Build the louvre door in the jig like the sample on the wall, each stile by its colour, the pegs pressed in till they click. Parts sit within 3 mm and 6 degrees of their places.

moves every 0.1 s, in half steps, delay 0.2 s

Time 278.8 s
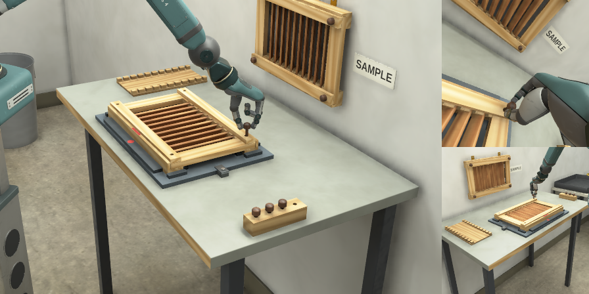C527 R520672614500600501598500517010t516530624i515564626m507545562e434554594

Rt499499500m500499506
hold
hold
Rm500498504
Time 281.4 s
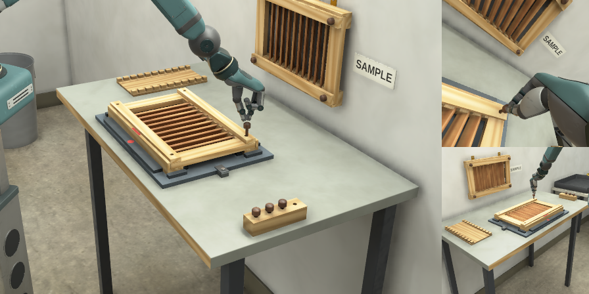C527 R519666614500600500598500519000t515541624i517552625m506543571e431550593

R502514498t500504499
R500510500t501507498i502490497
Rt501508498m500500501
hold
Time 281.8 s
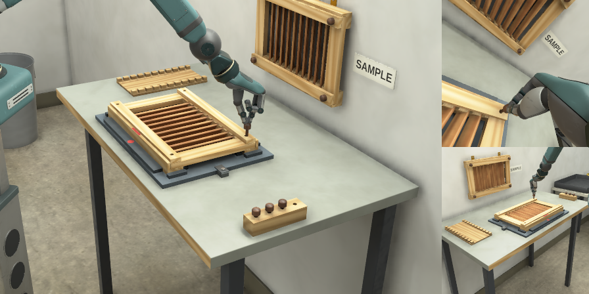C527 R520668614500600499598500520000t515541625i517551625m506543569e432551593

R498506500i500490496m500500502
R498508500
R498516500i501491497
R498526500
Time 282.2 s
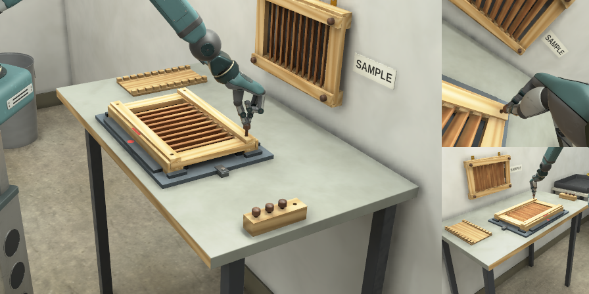C527 R520668614500600499598500520000t514540625i517550625m506543570e433552594

R500530500
R498534500500500500500
R496540499
R498536500
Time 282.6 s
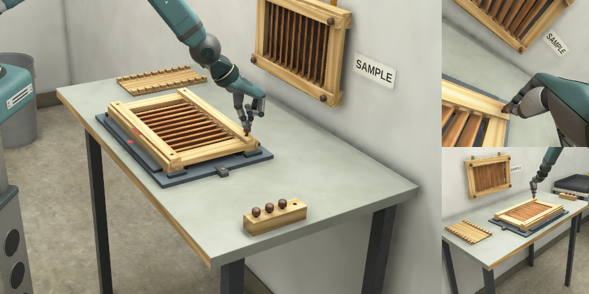C527 R520671614501600499598500520000t515540625i518550625m506543571e434553594

R498526500
hold
R498524500
hold
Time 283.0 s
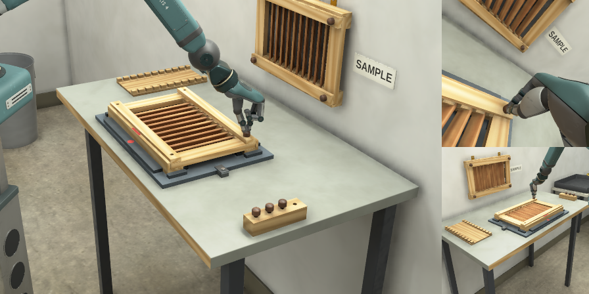C527 R520673614501600499598499520000t515540625i518549625m506543571e435555594

hold
R498514500
R500506500t501509497i501492497
R502504500t501503498i500498499m500500501
Rt501494499i498510501m500500502
Rt500488499i497519501m500500503
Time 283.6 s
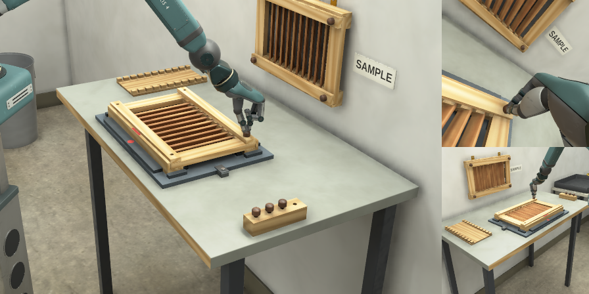C527 R520673614501600499598500520000t515540625i518549625m506543571e435555594

Rt501488500i498518500
Rt500489500
Rt500496500i500504499
Ri500501500
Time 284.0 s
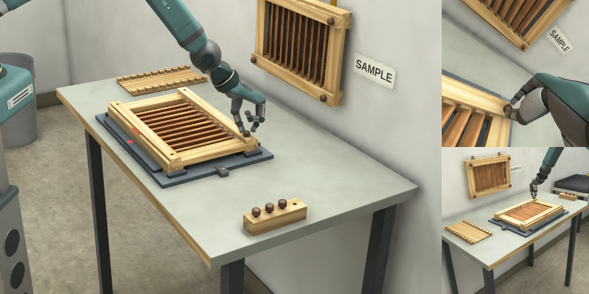C527 R520674614500600499598500520009t515530624i515564626m506543574e435555594

hold
Ri500499500
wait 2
R500484500
R498468500
R496456499
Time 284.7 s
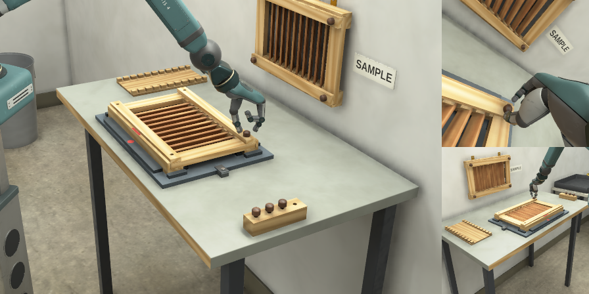C527 R520674614500600499598500520014t515526624i516567625m506543574e435555594

R496460499
R498476500
hold
hold
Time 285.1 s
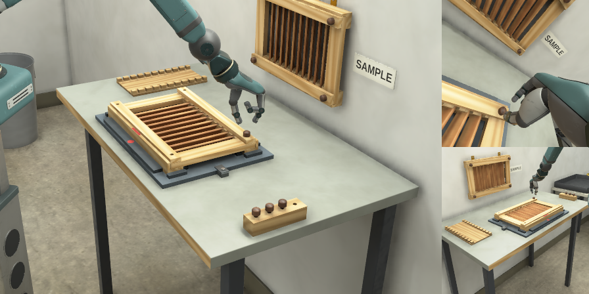C527 R520666614500600499598500520014t515526624i516567625m506543574e432551593

Rt500504500i500497500
hold
Rt500504500i500497500
Rt500504500i500497500
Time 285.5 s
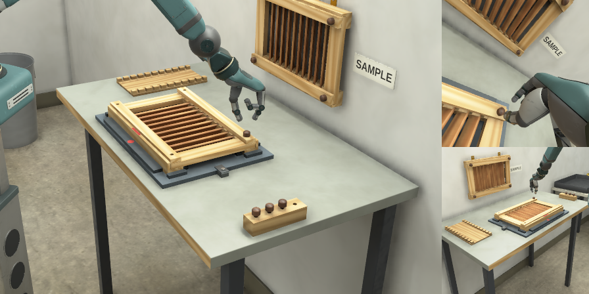C527 R520666614500600499598500520012t515528624i516566625m506543574e431550593

Ri500497500
Rt500503500i500496500
Rt500503500i500496500
Rt500503500i500496500
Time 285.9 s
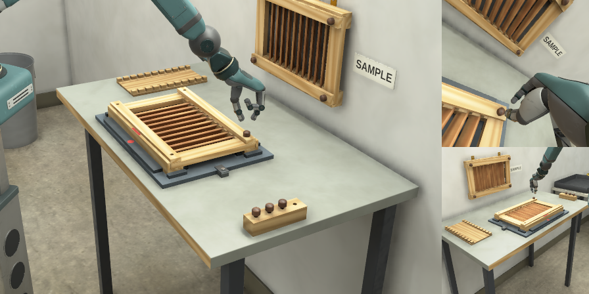C527 R520666614500600499598500520006t515532624i516563625m506543574e431550593

Rt500503500i500496500
Rt500504500i500496500
Ri501496500
Rt500504500i501496500
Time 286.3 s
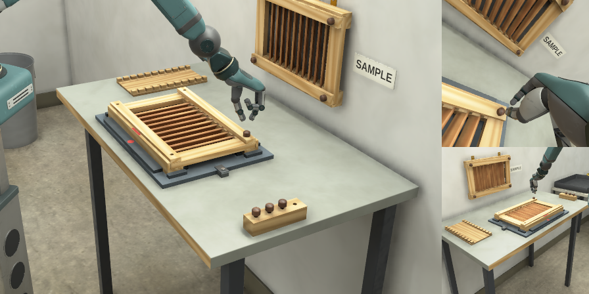C527 R520666614500600499598500520000t515536624i516558625m506543574e431550593

Rt500504500i501496500
Ri500496500
Rt500504500
Rt500510497i501489496m500500499
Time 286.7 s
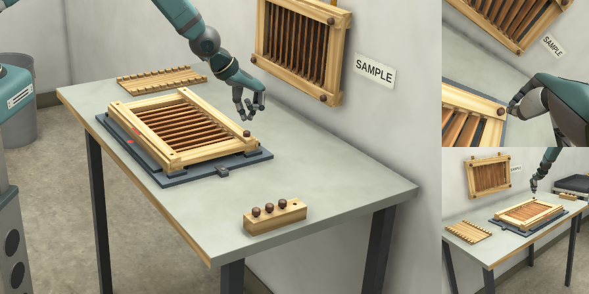C527 R520666614500600499598500520000t516540624i517553626m506543574e431550593

Rt503524489i505475488m500500497
Rt502518493i504481492
Rt501509497i502491497m500500497
R500502500t501502499i501497499m500500497
